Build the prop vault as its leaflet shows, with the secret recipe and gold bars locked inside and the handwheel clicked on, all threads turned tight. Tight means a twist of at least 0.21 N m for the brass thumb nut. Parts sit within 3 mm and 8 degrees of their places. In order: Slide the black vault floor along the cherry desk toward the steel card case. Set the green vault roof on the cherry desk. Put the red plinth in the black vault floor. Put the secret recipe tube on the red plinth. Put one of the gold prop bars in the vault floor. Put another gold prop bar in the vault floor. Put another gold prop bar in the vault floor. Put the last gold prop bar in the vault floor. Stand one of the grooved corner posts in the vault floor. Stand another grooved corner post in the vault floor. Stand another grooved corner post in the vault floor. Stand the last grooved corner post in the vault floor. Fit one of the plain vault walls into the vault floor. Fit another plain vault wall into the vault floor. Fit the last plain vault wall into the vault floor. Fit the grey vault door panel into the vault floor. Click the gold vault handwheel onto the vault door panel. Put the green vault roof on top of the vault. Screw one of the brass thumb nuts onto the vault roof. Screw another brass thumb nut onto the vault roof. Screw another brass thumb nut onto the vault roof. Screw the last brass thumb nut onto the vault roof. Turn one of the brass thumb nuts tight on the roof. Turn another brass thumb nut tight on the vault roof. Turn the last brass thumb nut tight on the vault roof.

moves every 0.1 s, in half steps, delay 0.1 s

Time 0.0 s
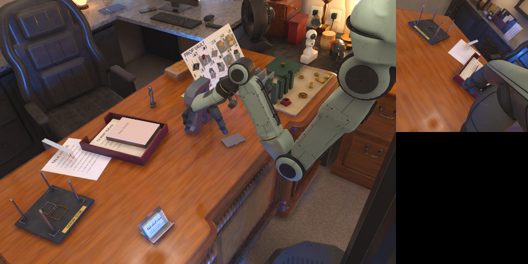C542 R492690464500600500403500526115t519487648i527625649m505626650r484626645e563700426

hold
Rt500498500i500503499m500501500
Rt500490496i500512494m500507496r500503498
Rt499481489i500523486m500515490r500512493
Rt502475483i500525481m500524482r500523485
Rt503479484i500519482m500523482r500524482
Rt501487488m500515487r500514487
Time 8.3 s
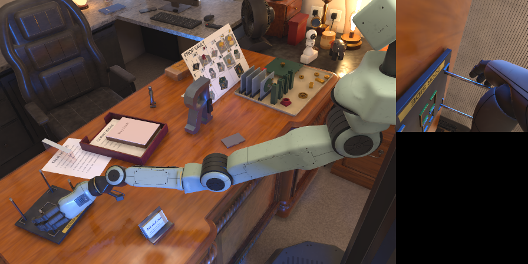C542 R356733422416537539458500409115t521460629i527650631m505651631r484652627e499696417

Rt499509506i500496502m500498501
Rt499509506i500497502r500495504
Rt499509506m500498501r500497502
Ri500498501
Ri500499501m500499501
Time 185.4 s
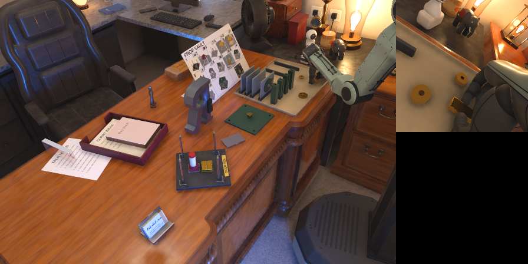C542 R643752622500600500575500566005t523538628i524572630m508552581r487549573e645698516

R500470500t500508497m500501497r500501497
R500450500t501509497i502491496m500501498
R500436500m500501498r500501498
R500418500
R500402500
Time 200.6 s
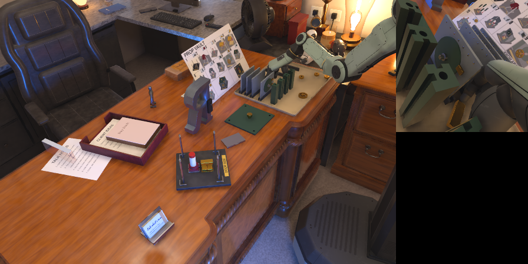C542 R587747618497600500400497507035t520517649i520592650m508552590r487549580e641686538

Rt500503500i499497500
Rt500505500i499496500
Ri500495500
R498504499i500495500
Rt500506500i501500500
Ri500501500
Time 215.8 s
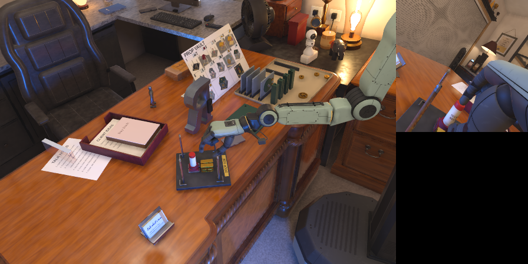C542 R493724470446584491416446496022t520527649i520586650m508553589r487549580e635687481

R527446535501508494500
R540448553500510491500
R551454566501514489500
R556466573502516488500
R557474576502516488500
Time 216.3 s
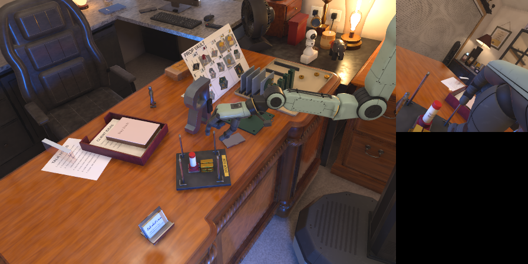C542 R502710481451587496413451503022t520527649i520586650m508553589r487549580e642688482

R559482580500516487500
R559486580500516487500
R558490581500516487500
R560494582500516487500
R560498582500516487500
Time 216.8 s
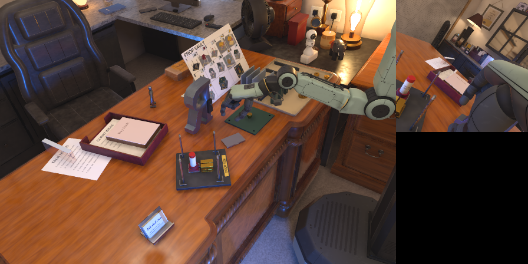C542 R519705503461592502409461516022t520527649i520586650m508553589r487549580e650689482

R559500580500518487500
R561500581499518486500
R560500582499516486500
R557500583498516487500
R558500581498516487500
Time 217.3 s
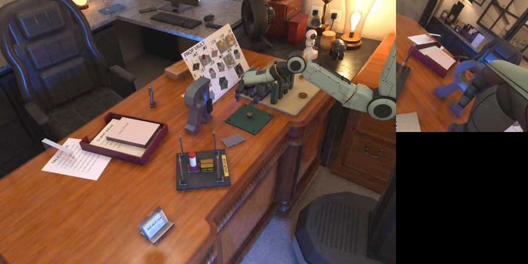C542 R536705525472596506409471531022t520527649i520586650m508553589r487549580e654689482

R558500581499516486500
R557502581499516486500
R556502578498516487500
R555504575498516487500
R551504573497516489500
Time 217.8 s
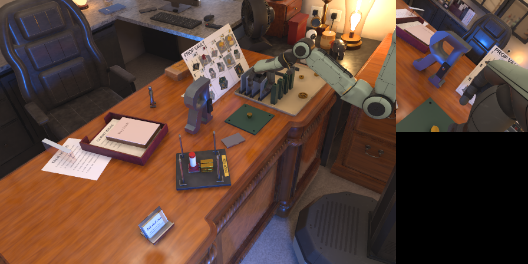C542 R553705546483598506412482545022t520527649i520586650m508553589r487549580e652689484

R550504572497516489500
R549506570497514489500
R546508566497512489500
R545512563497512489500
R543514559496512491500
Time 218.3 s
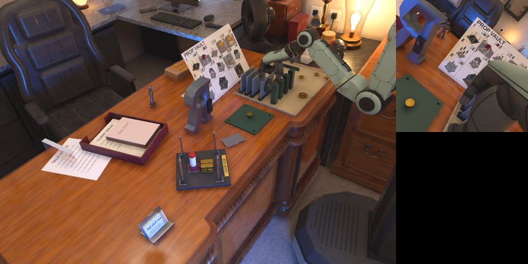C542 R568707565493600503418492557022t520527649i520586650m508553589r487549580e648689490

R540516553498512492500
R533520548498510492500
R523524533498508495500
R513522518
R506514506
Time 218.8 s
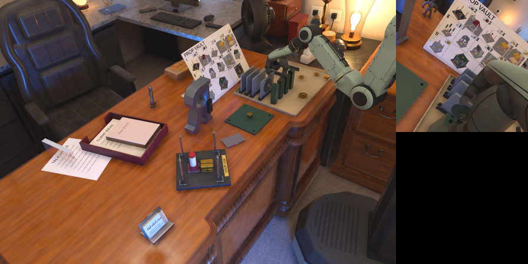C542 R578712579499600500424500565022t520527649i520586650m508553589r487549580e646688495

hold
hold
hold
R497514501
R497528501
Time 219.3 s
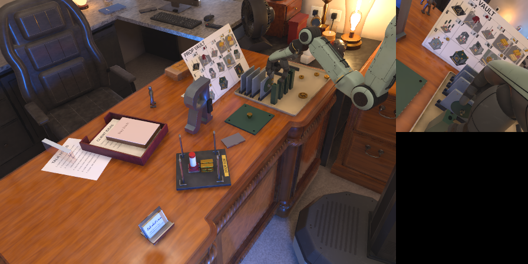C542 R579714579500600500424500565022t520527649i520586650m508553589r487549580e647688495

R497538501
R498538499
R498532499
R500524500
hold
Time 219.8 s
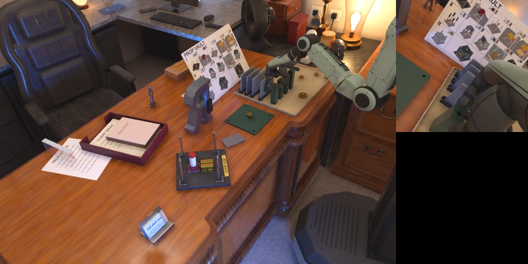C542 R578723579500600500424500565022t520527649i520586650m508553589r487549580e648688493

hold
R500500500
Rt500503500i500498500
Rt500505500i500497500
hold
Rt500504500i501496500
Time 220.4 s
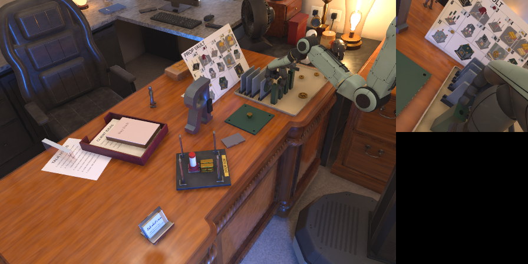C542 R578724580500600500424500565019t520530649i520584650m508553589r487549580e648688493

Rt500503500
Rt499503500i500496500
Rt500503500i500497500
Rt500504500i500497500
Ri500496500
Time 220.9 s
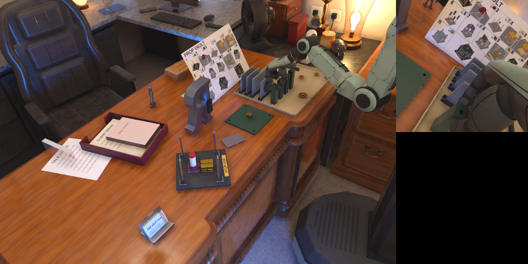C542 R578724580500600500424500565012t519535649i520580650m508553589r487549580e648688492

Rt500499500
Rt500503499i500497499r500500499
Rt501512497i502491497m500500497r500500497
Rt502520494i503485495m500500496r500500496
Rt502520494i503483495
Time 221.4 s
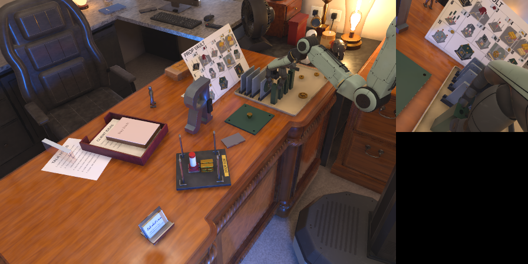C542 R578724580500600500424500565009t519536648i521577649m508553589r487549579e648688492

Rm500500496r500500497
Ri502483495m500500496r500500497
Rm500500496r500500497
Rm500500496r500500497
Rm500500496r500501497
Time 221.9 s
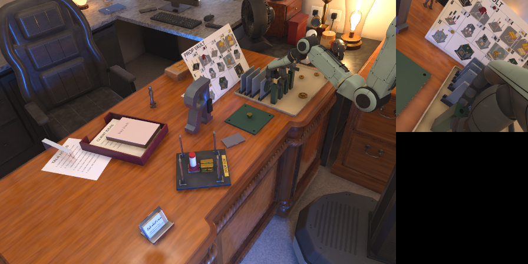C542 R578724580500600500424500565007t519538648i521577649m508553583r487549574e648688492

R500492500
R500478500m500500497r500501497
R500460500
R500446500t503518494m500501498r500501497
R498430499
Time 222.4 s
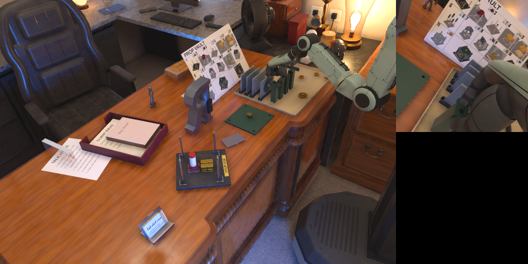C542 R578720579500600500424500565007t519538648i521577649m508553577r487550569e647688493

R498414499
R495404493
R487402482498498499500
R480412466498494499500
R471428453498492499500
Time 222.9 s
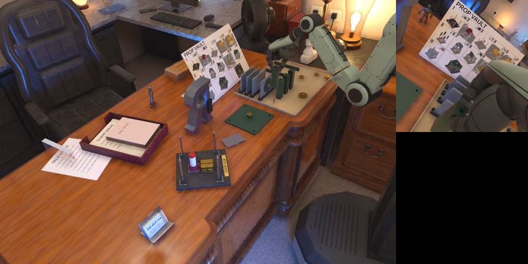C542 R577700578499600501424499565007t520539648i521577650m508554576r487551567e642687501

R461446438498490499500
R453464422496488498500
R448480415496486498500
R445490412497484501500
R445498412497484501500
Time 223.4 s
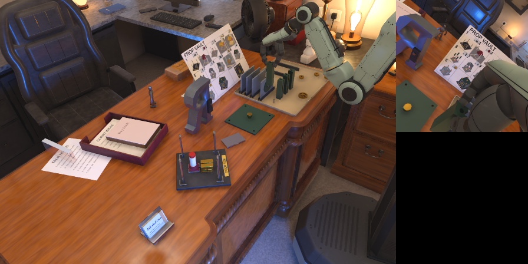C542 R566684560501600500418501557007t520539648i521577650m508554576r487551567e636685501

R445500412497486501500
R445500412497486501500
R445498412497486501500
R447498412497486501500
R447498412497484501500
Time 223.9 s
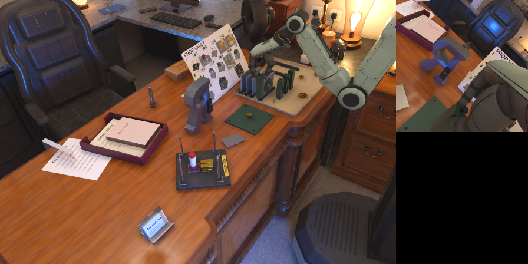C542 R550684536501600499411501545007t520539648i521577650m508554576r487551567e632686495

R445500412497484501500
R445500412497486501500
R447498412497486501500
R445498412497486501500
R446498414497486501500
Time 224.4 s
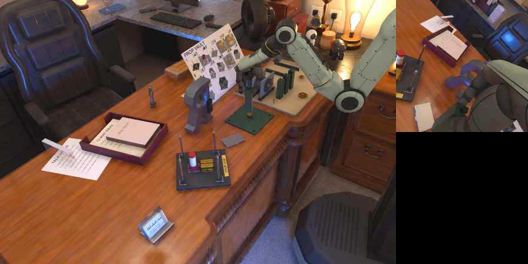C542 R535684511501600498405502532007t520539648i521577650m508554576r487551567e625684490

R446500414497486501500
R446500414496484503500
R447498412498484504500
R447498412499486502500
R445498412497486501500
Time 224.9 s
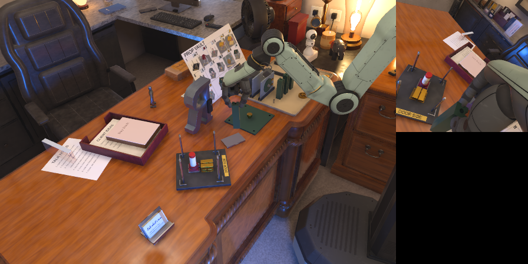C542 R520684487502600497402502519007t520539648i521577650m508554576r487551567e615681484

R447500417497486501500
R451502422497488501500
R455504428497488501500
R460506435497490501500
R467510448499492502500
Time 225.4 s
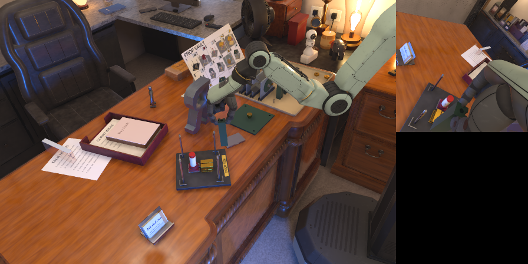C542 R506684465503600496400503506007t520539648i521577650m508554576r487551567e605676477

R479514468499494502500
R490512485
R497504496
hold
R500500500499500502500
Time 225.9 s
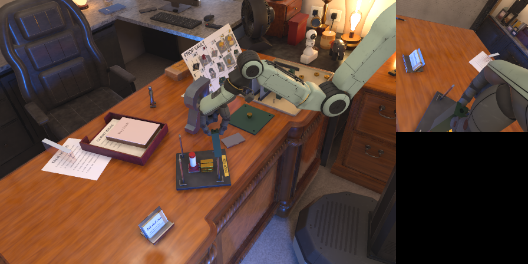C542 R500687456503600496400503502007t520539648i521577650m508554576r487551567e602674474

R500500500
hold
R499500502499498502500
R499504502498496504500
R501508503498496504500
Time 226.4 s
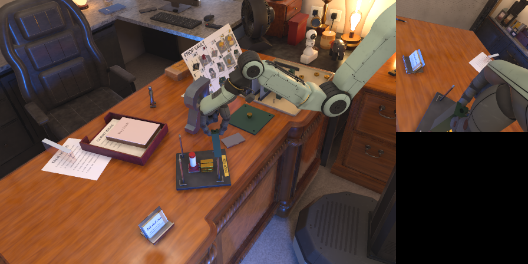C542 R500688456502600495400502502007t520539648i521577650m508554576r487551567e602674474

R502510501
R500512500
R499510502
R499510502
R499510502
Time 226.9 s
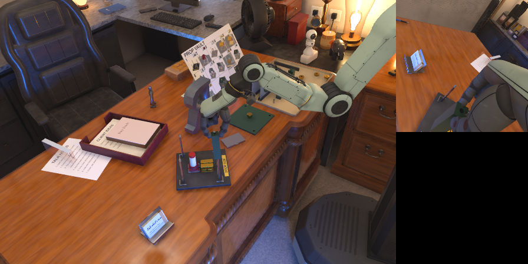C542 R500691457501600494400500499007t520539648i521577650m508554576r487551567e604676475

R500510500
R500508500
R500506500
hold
Rt504517495i503482494r500501500
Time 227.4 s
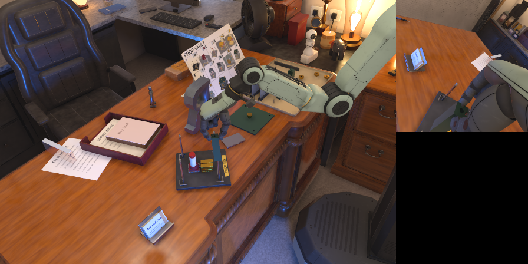C542 R500693457501600494400501499007t520539648i521577650m508554576r487551567e605676475

hold
hold
R506508497503500506500
R511518492506500510500
R511522492506500510500
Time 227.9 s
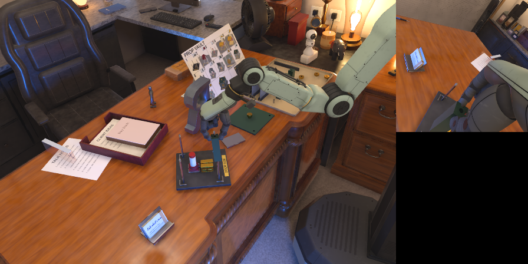C542 R500694457499600495400499499008t521538648i522577650m508554576r487552567e607677475

R507522495503500506500
R503532499503500504500
R499542502
R500548500
R500546500
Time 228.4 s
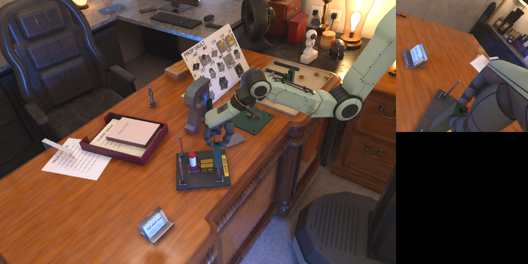C542 R502703456494600499400494499008t521538648i522577649m508554576r487552567e614680474

R500546500
R500546500
R500542500
R500538500501500503500
R502530501
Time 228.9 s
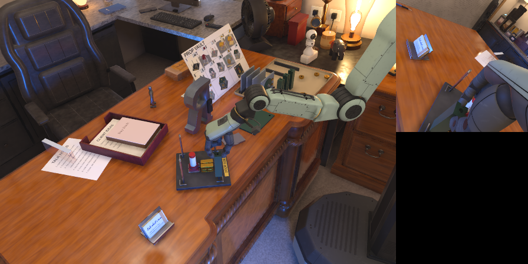C542 R502714456494600499400494499008t521538648i522577649m508554576r487552567e617682475

R503522499501500503500
R500514500
R500512500
hold
hold
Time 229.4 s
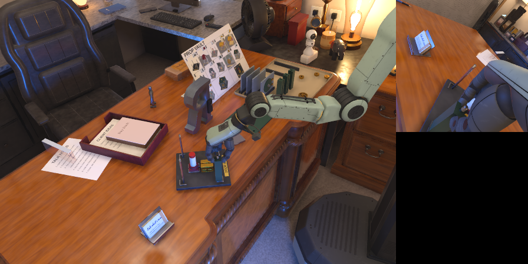C542 R502721456493600499400493499007t521539648i522577650m508554576r487552567e619682475

hold
R501500498
R501496498
R500500500502498501500t501517495i502482494
R500506500504496502500
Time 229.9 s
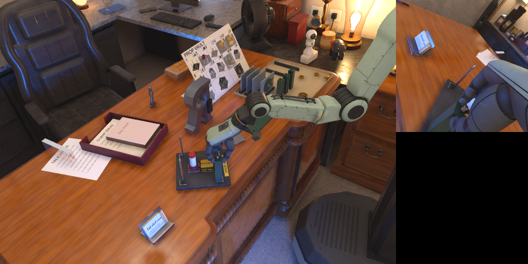C542 R502721456493600500400493499008t521538648i522577650m508554576r487552567e619683475

R500512500
R500514500
R502514501
hold
R501514503
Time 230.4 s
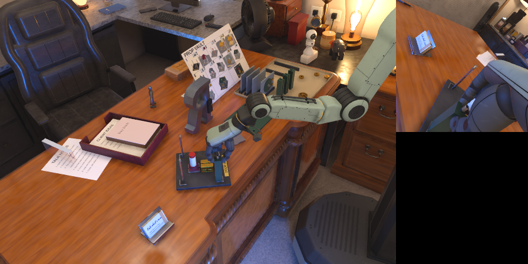C542 R502721456491600501400491497007t520539648i521577649m508554576r487552567e619683475

hold
R502512501
R502508501
R502504501
R500508500502498501500
R500512500504498502500
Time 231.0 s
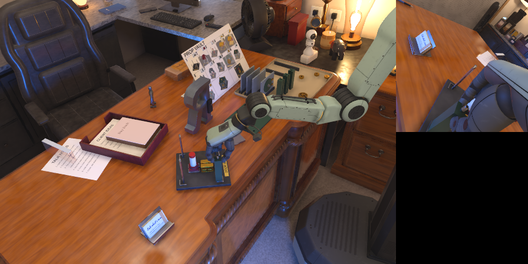C542 R501721456492600501400492497008t520538648i521577649m508554576r487552567e619683475

R502518501
R500522500
hold
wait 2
R500512500
R501510498502498501500
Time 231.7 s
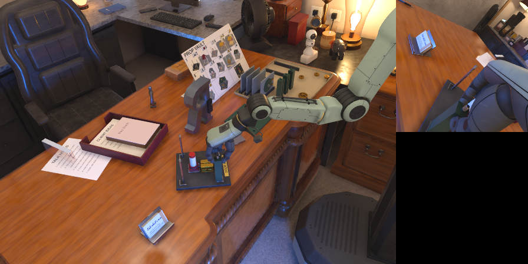C542 R501722456490599502401490496008t520538648i521576649m508554576r487552567e620683475

R501514498504498502500
R501518498504500502500
R500522500504500500500
R500524500
R500524500
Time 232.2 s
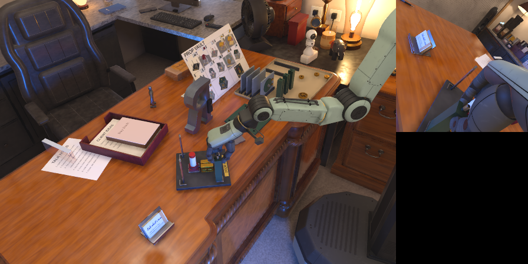C542 R501722456488599505401488496008t520538648i521576649m508554576r487552567e621683475

hold
hold
R500516500500500500500
R500514500502500501500
R500516500504500502500
R500518500504500502500
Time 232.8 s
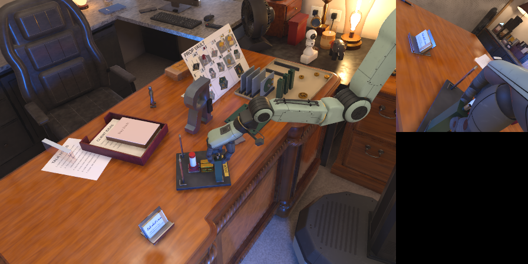C542 R501723456487599506401487495008t520538648i521576649m508554576r487552567e621683475

R500522500
R499526502
R499524502501500498500
hold
hold
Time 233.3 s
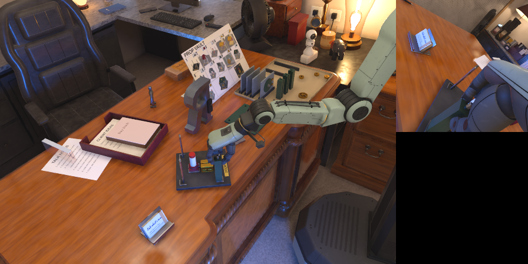C542 R501724456486599507401486495008t520538648i521576649m508554576r487552567e622684475

R499510502
R499502502
R500498500502500501500
R500496500t501519494
R500498500503500504500
R500502500
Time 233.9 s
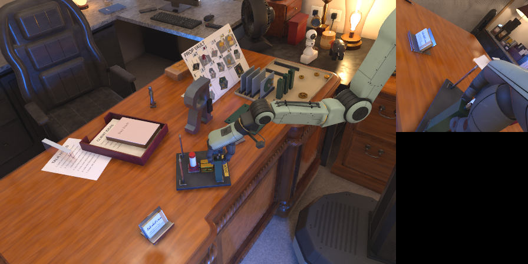C542 R501723456486599508401486495008t520537648i521576649m508554576r487552567e623684475

R500506500
R500508500
R500506500
hold
hold
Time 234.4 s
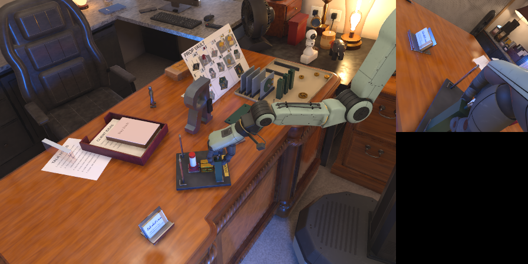C542 R501725456485598509401485495008t520538648i521576649m508554576r487552567e623684474

Rt501510498i501491498
Rt501500500i500499500
Rt500499500i500501500
R500504500
Rt500499500i500501500
hold
Rt500497500i499503500
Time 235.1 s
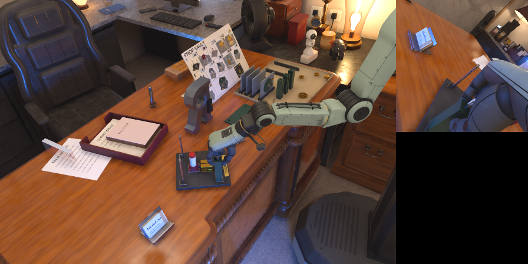C542 R501725456485598509401485495012t520535649i521579650m508554576r487552567e623684475

hold
Rm500500501r500500501
Rt500497500i500501500m500499506r500498505
R500490500t500497500m500500507r500497508
R500476500r500497508
R500468500m500501505r500499506
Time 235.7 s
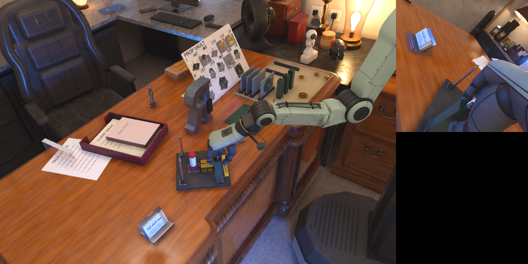C542 R501724456485598509401485495018t519531649i520582650m508553582r487549574e623684475

R500466500m500500503r500500504
R501466503i500501500m500500503
R505460507m500500503r500500502
R513460523501504498500
R526468541499506497500m500500502
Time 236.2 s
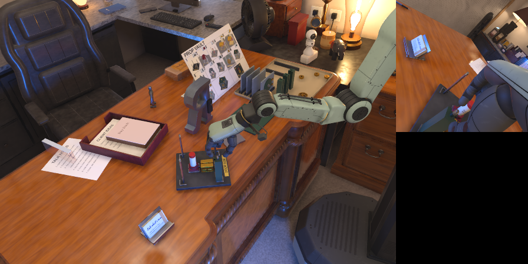C542 R502713457484598509401485495019t519530649i520583650m508553587r487548579e622684474

R537480561499508497500m500500502
R550492577499510497500m500499502
R555498587499512497500
R560502591499514497500
R558502590499514497500
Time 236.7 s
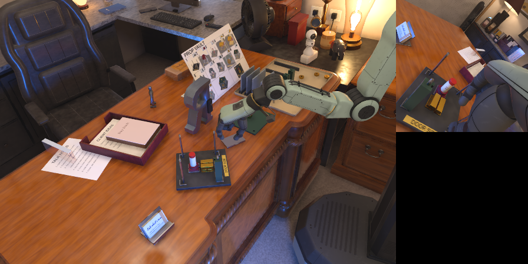C542 R515710476487599509401486505019t519530649i520583650m508552590r487548580e632687479

R558502590498512495500
R558502590498512495500
R559502593499514497500
R559500593499514497500t500499500
R559500593499514497500
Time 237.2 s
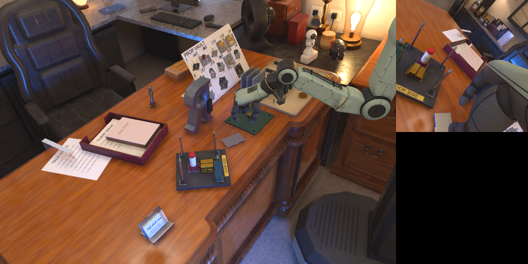C542 R532710501490599508402489517019t519530649i520583650m508552590r487548580e645689483

R559502593499514497500
R558502590500514496500
R558500590500512496500
R558500590499512497500
R559500593499514497500i499501500
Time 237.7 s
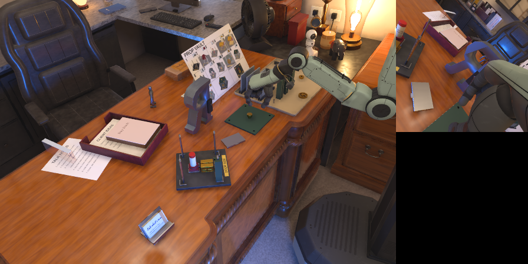C542 R548710525493600507405491529019t519529649i520583650m508552590r487548580e653689482

R559500593499514497500
R559500593499514497500
R557500592499514497500
R557500592500512496500
R557500592500512496500
